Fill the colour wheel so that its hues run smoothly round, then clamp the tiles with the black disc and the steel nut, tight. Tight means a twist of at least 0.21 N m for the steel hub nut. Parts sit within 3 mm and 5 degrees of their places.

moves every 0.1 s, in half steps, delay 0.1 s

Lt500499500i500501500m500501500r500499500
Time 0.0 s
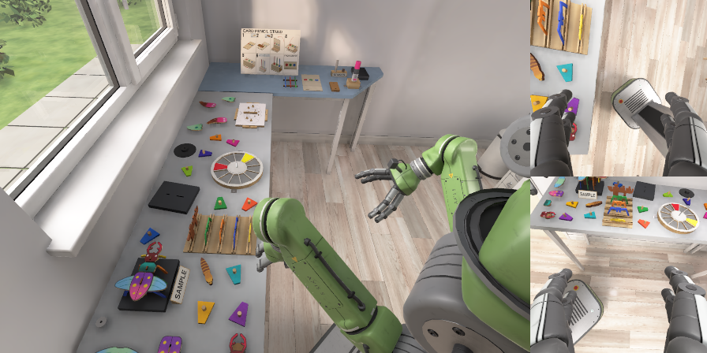C545 R584654387433575503495492600126t518426647i518574647m482574647r482426647e634645318 L520654335514596526598483507126t518574647i518426647m482426647r482574647e564623271

R498494501497502502500t500506500i500494500m500494500r500506500 L498496508503498498500t500494500i500506500m500506500r500494500
R493486504492504507500t500512500i500489500m500489500r500511500 L497488523508494493500t500488500i500512500m500512500r500488500e485504514
R485474509487508513500i500489500m500489500r500511500 L493476546514486485500t500488500i500512500m500512500r500488500e470512528
R479460515481512519500t500509499i500489499m500489499r500511499 L487466571522480478500t500491500i500511500m500511500r500489500
R472450519478514525500t500506500i500489500m500489500r500511500 L482458590529476475500t500494500i500511500m500511500r500489500
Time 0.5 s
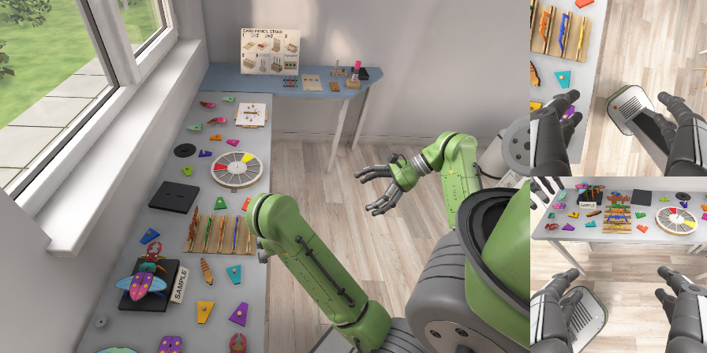C545 R582650388429570501500499600109t518438647i518563647m482563647r482437647e633644320 L519651342519592534596475513108t518562647i518438647m482438647r482562647e561624274

R469444519479514531500t500505500i500489500m500489500r500511500 L482452602536474474500t500495500i500511500m500511500r500489500
R469442519481512535500t500506500i500488500m500488500r500512500 L483448606539472476500t500495500i500511500m500511500r500489500
R469442519487512536500t500507500i500489500m500489500r500511500e495510519 L484448608542474481500t500494500i500511500m500511500r500489500
R469442519491510536500t500508500i500489500m500489500r500511500 L483448606543476486500t500493500i500511500m500511500r500489500
R468442517496510535500t500508500i500488500m500488500r500512500 L483448606544478487500t500492500i500511500m500511500r500489500
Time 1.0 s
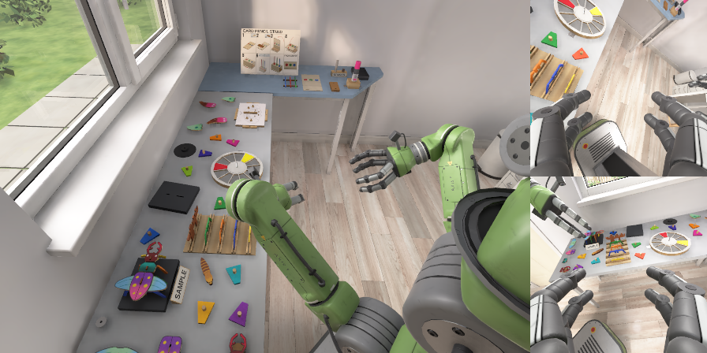C545 R573635393412548499509517598082t518447647i518546647m482546647r482454647e632644327 L514638370526571565584450521083t518553647i518454647m482454647r482546647e550627283

R468440517502510534500t500508500i500488500m500488500r500512500 L478444595542478489500t500491500i500512500m500512500r500488500
R468442517506508534500t500509500i500488500m500488500r500512500 L470442579537478487500t500491500i500512500m500512500r500488500
R471442518507506531500t500509500i500488500m500488500r500512500 L460436557532478483500t500491500i500512500m500512500r500488500
R474444518509506527500t500510500i500488500m500488500r500512500 L452432541531476479500t500490500i500513500m500513500r500487500
R481446519505508520500t500512500i500493500m500493500r500507500 L449434528530476477500t500488500i500507500m500507500r500493500
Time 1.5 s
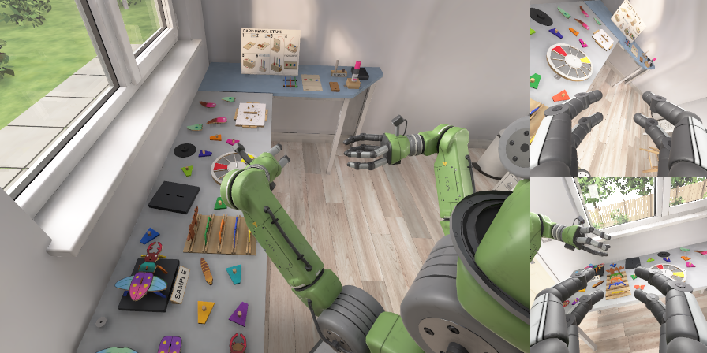C545 R564619399402521506510518598052t518461647i518529647m482529647r482471647e632646329 L506622392519544588572433518053t518540647i518471647m482471647r482529647e544630289

R493450519496508512500t500512500i500494500m500494500r500506500 L449432524531476479500t500488500i500506500m500506500r500494500
R502454520488506507500t500512500i500496500m500496500r500504500 L448434522533476480500t500487500i500504500m500504500r500496500
R506458522483506506500t500504499i500493498m500493498r500507498 L447434525535476484500t500496499i500508498m500508498r500492498
R508460521482506509500t500513496i500478492m500478492r500522492 L450434526535476488500t500486495i500523491m500523491r500477491
R511460522483506510500t500504500i500499500m500499500r500501500 L450434526536474490500t500496500i500501500m500501500r500499500
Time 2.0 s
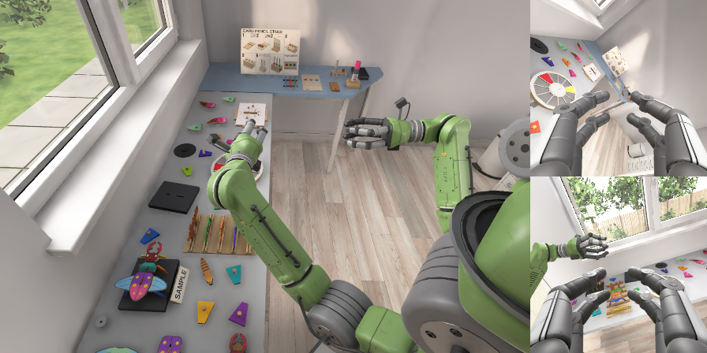C545 R563606404401512511514526595028t518475646i518519646m482519646r482481646e632646336 L492604399506515599556417509027t518524647i518481646m482481646r482519646e540630292

R511458522484506512500t500508498i500491497m500491497r500509497 L447434520539474491500t500491498i500507498m500507498r500493498
R510458520483506515500t500498502i500511504m500511504r500489504 L442434512539472491500t500503502i500488504m500488504r500512504
R510460520485508518500 L430434493537470484500
R510462520487508522500 L418436473538470477500
R508460521488508523500 L410440456540470473500
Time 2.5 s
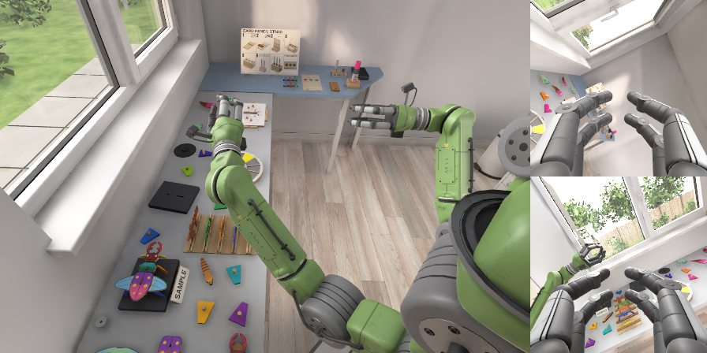C545 R565596411401501515515542590021t518480646i518518646m482518646r482482646e631645342 L475586402482483597545411493022t518520646i518482646m482482646r482518646e538631295

R507460519491510524500 L408442448542468472500
R507462519495510526500 L408442448544466476500
R509462518497510530500 L408440448545464478500
R508462521500510531500 L409448445546462479500
R508462521503512531500 L411454437546460479500
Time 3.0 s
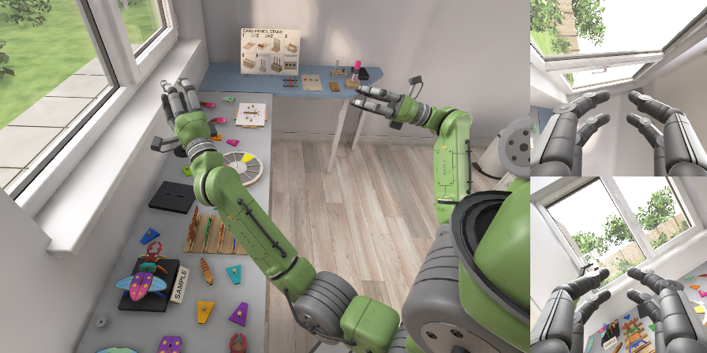C545 R567585416405479524510550586024t518480646i518520647m482520647r482480647e631646342 L449570389450457576529410468025t518520646i518480646m482480646r482520646e534630296

R509462523505514532500 L418474426546458475500
R511460522508514533500 L427492414544458469500
R528456535502516538500 L433506405543460467500
R549450554490520546500 L435512401544462469500
R565448573478520553500 L435516404545462470500
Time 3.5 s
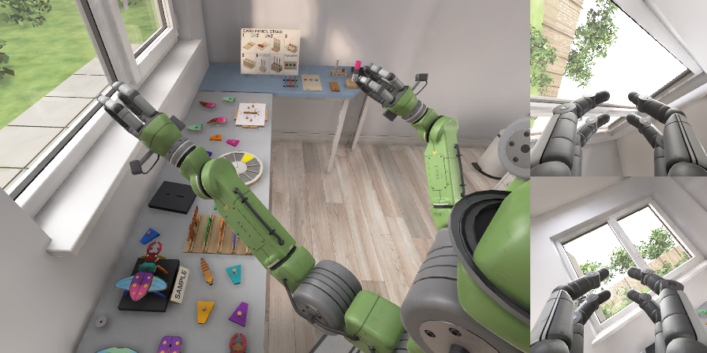C545 R572573425420451534506551586024t518480646i518520647m482520647r482480647e631647341 L428566367419452534523421443025t518520646i518480646m482480646r482520646e533622297

R573448582471518557500 L433516405546462472500
R577450584470518558500 L445518417541464471500
R580452582468518559500 L463524431532466471500
R581468580465520558500 L483526449522472470500
R579490576463520558500e496488509 L499526463516476472500e497466514
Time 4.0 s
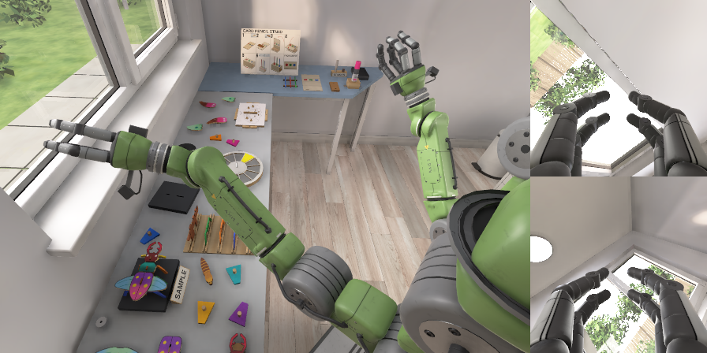C545 R592560448457432560487570570024t518480646i518520647m482520647r482480647e630647347 L413572345405470492526438426025t518520646i518480646m482480646r482520646e529616301

R577512573459520555500 L504528472513478471500
R576524571460518554500 L503530475514480473500
R570538570459516553500 L503532475516482476500
R568540569459514553500e493452516 L503530475518482480500
R558542561460512550500 L501530474519482481500
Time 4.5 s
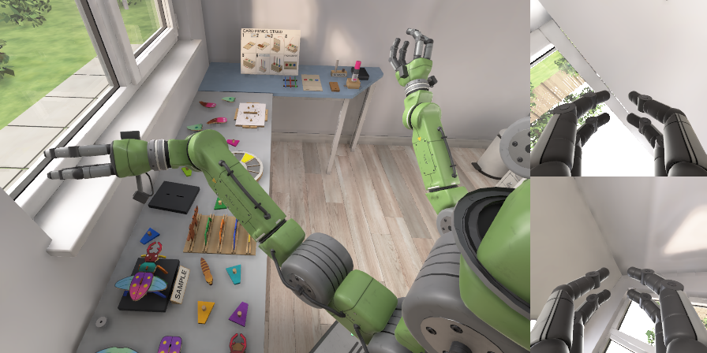C545 R612566468498448585460579547024t518480646i518520647m482520647r482480647e630635348 L413581337404495473525442422025t518520646i518480646m482480646r482520646e528610304

R543548551459512544500 L502530476520484483500
R527552533458512535500 L503530475522484487500
R514552519459510529500 L502530473524486490500
R507552512463508527500 L501530471524486493500
R503554510465508528500e490484522 L501530471522486494500
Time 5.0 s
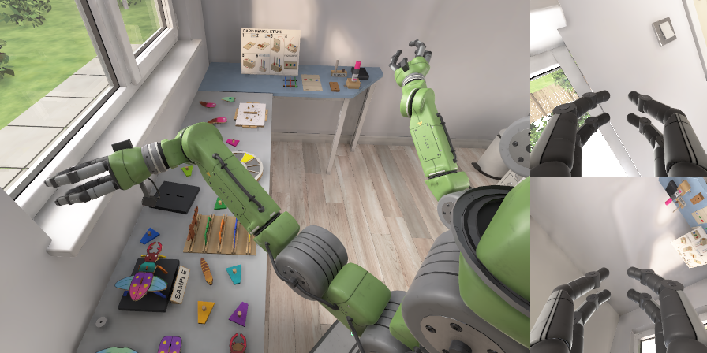C545 R621581479519484597438574525024t518480646i518520647m482520647r482480647e628626352 L414590331409513461530455416025t518520646i518480646m482480646r482520646e525607306

R505554511468506529500e491494527 L501532471521486496500
R505554516472504531500e491502531 L501530474522486501500e496504500
R507554515476504533500 L505532478519486500500
R507554515480502533500 L511532484516486495500
R501552506480502529500 L519536493512488488500
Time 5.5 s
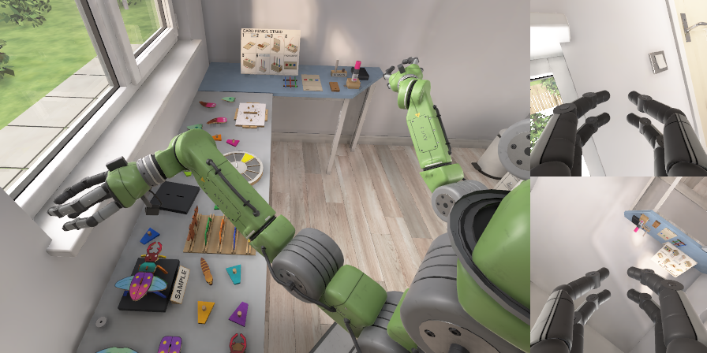C545 R622596483524514596420559511024t518480646i518520647m482520647r482480647e626625358 L414599324415522453540470413025t518520646i518480646m482480646r482520646e524608305

R493552497478500525500 L525536503510486482500
R481544488476498519500 L531538509512486477500
R474542483471498513500e496490512 L532538514514486473500
R469538476468498512500e491490520 L532538514518486472500
R468536475467500515500e488492523 L532538514522484475500
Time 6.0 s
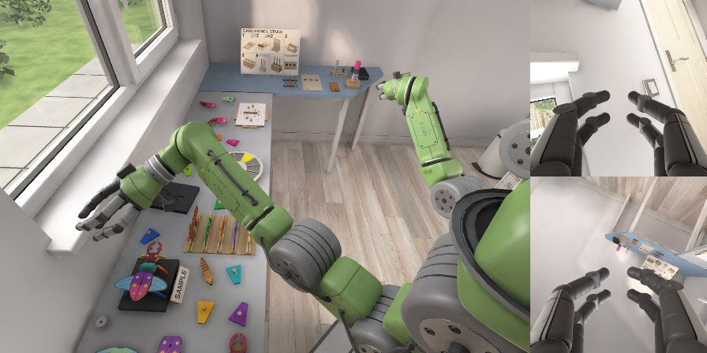C545 R617610481519539590410544499024t518480646i518520647m482520647r482480647e626623360 L421610326427543447545472415025t518520646i518480646m482480646r482520646e522605308

R469538476469500519500e489494525 L532538511526482477500
R468538477469500521500e489494525 L532536511527482479500
R469538476471502525500e494488520 L532538511531480481500e491490505
R469538476473502528500 L532538511533480485500e491496501
R471538475474504530500e500492507 L531536509533480489500e495502496
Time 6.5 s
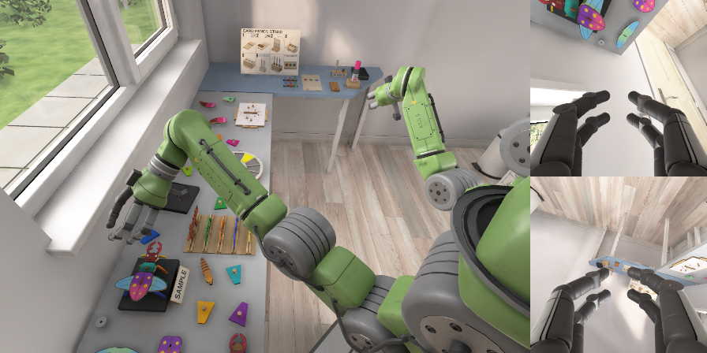C545 R608621475509565576404525490024t518480646i518520647m482520647r482480647e624622365 L430621330445568451554483418025t518520646i518480646m482480646r482520646e520600311

R472534477476504531500e498498508 L530534507533480492500e501502490
R478528483482504528500e499502510 L525528506527482495500e504506491
R486518488489502521500e500502504 L516520504520488498500e503506493
R493510492495502510500e501502502 L510510501512494500500e502506496
R498504497498500504500e498500501 Le501502497
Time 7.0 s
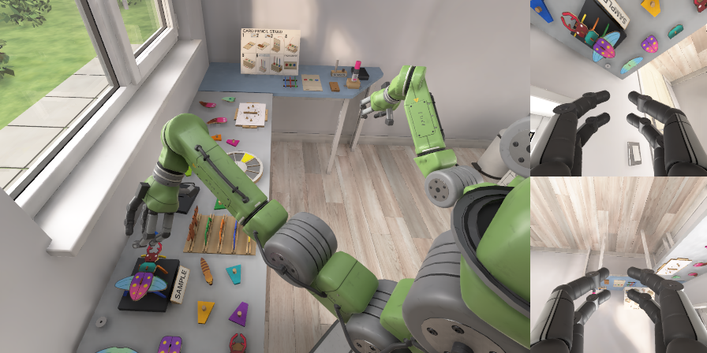C545 R602629470495576565400501491024t518480646i518520647m482520647r482480647e624621366 L436629333455580461565499424025t518520646i518480646m482480646r482520646e520601309

R501500497e498500501
Re498500501
hold
L502498499
hold
R502498496 L503498498
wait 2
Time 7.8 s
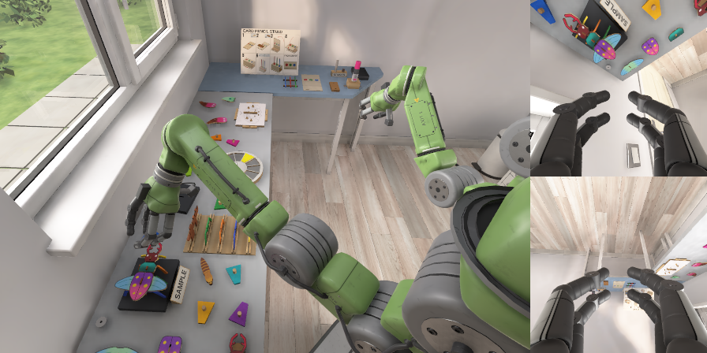C545 R602629470494577564400500491024t518480646i518520647m482520647r482480647e624621366 L437629333455581461565500424025t518520646i518480646m482480646r482520646e521602308

hold
R502502499 L501502497
R502512499e500510500 L501510497e498512504
R502524499e500524500 L501524497e498524501
R501536497e500534500 L502538499e498534501
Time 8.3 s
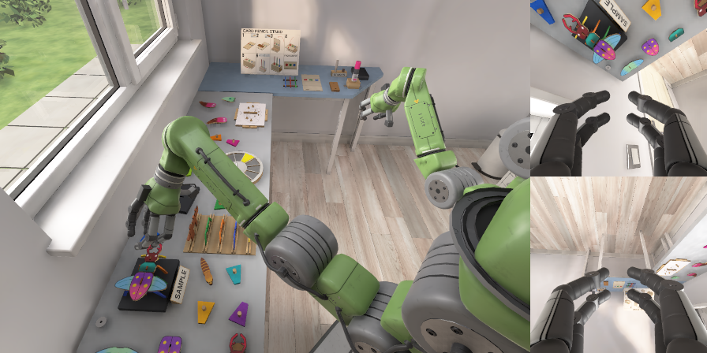C545 R602631470494577564400500491024t518480647i518520647m482520647r482480647e624622366 L437631332455581461565500424025t518520646i518480646m482480646r482520646e521603308

R501540497e499538498 L502542499e498538501
R501542497e499540498 L502542499e498540501
R502540499e500540500 L501540497e498540501
R502536499e499538503 L502536496e498538501
R502536499e499538503 L503536498e498538501
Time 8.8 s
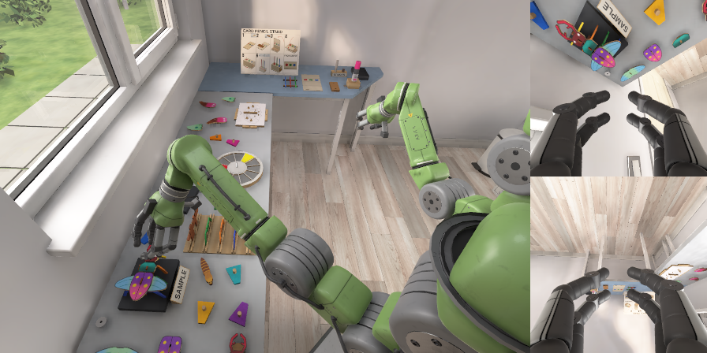C545 R602642470494577564400500491024t518480647i518520647m482520647r482480647e624631366 L437642333455581461565500424025t518520646i518480646m482480646r482520646e521612308

R501536497e498538501 L502536499e498536501
R501536497e498538501 L502536499e497536502
R501534497e498538501 L501534497e497536502
R502534499e499538503 L501534497e498536501
R502534499e499536503 L501534497e498536501
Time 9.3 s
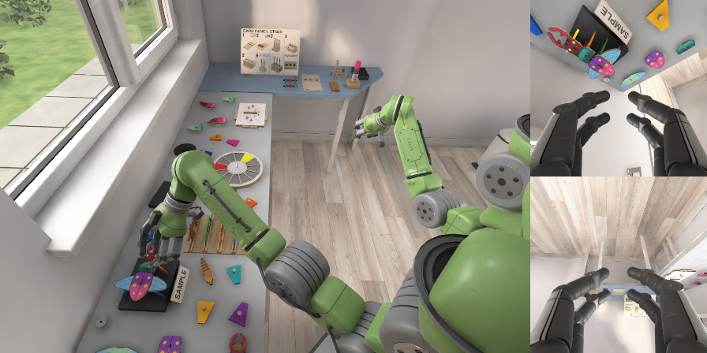C545 R602652470494577564400500491024t518480646i518520647m482520647r482480647e624642366 L437652332455581461565500424025t518520646i518480646m482480646r482520646e521622308

R502536499e500536500 L502536499e498538501
R501534497e500536500 L502536499e498536501
R501532497e498534501 L502532499e498534501
R501532497e498534501 L501532497e498534501
R502534499e498534501 L501534497e498534501
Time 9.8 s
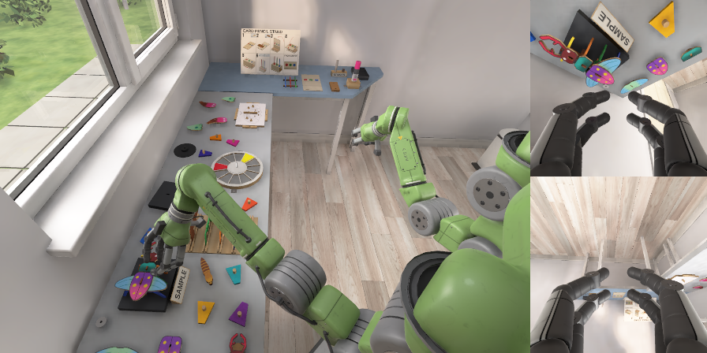C545 R602661470494577564400500491024t518480646i518520647m482520647r482480647e624651366 L437661333455581462565500424025t518520646i518480646m482480646r482520646e521632308

R502532499e499534503 L502534499e498534501
R502532499e499534503 L502532499e498534501
R502528499e499532503 L502526499e497530502
R501518497e499528505 L501518497e498524504
Re498514504
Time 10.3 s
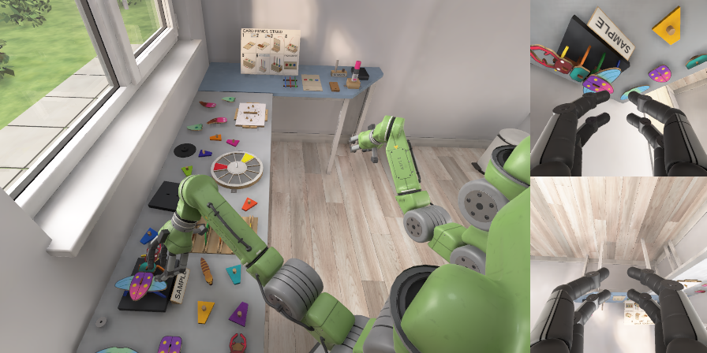C545 R602670470494577564400500491024t518480646i518520647m482520647r482480647e624660366 L437669333455581462565500424025t518520646i518480646m482480646r482520646e521641308

Re499504503 Le498504504
R502498499
hold
hold
L502500499
B502496503
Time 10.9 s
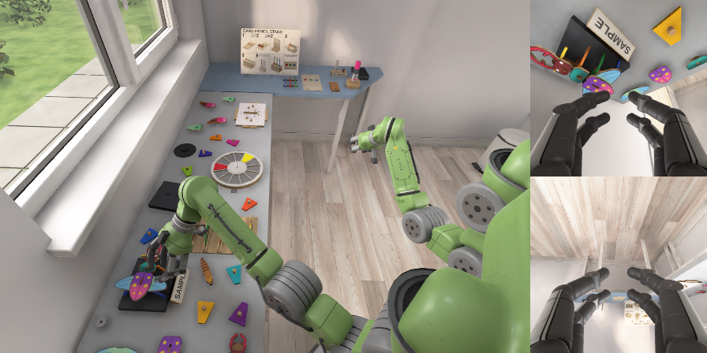C545 R602670470494577564400501491024t518480646i518520647m482520647r482480647e624662366 L437670332455581461565500424025t518520646i518480646m482480646r482520646e520642308

B506490508
B510483514
B513478519
B517472524
B521466529
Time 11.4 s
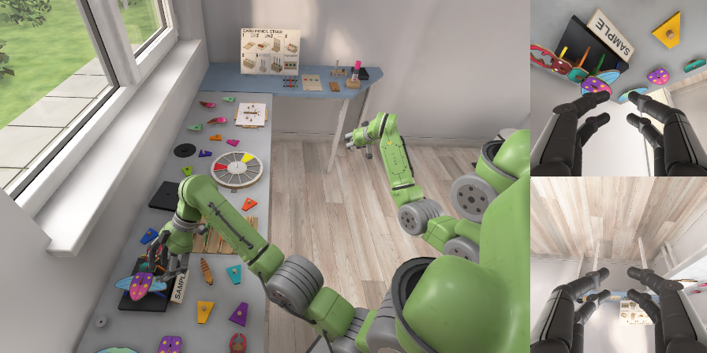C545 R596670478492577564401501486024t518480646i518520647m482520647r482480647e623662374 L438670333457581460569500427025t518520646i518480646m482480646r482520646e522642312

B524461534
B526456538
B529452541
B532448544
B535445547
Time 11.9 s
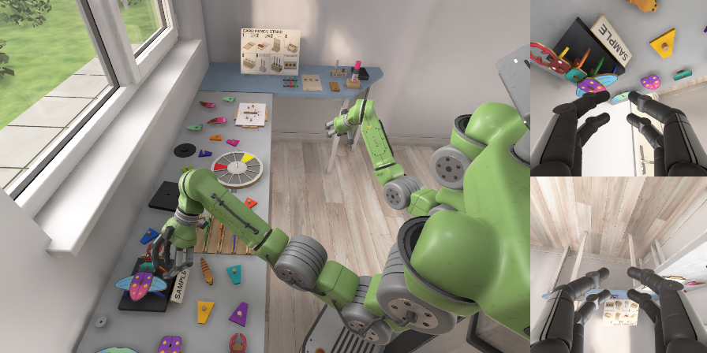C545 R578670500483577562404501473024t518480647i518520647m482520647r482480647e619662399 L440670335463581454578500437025t518520646i518480646m482480646r482520646e526642325

B537442550
B538440552
B539438554
B540437555
B541437555
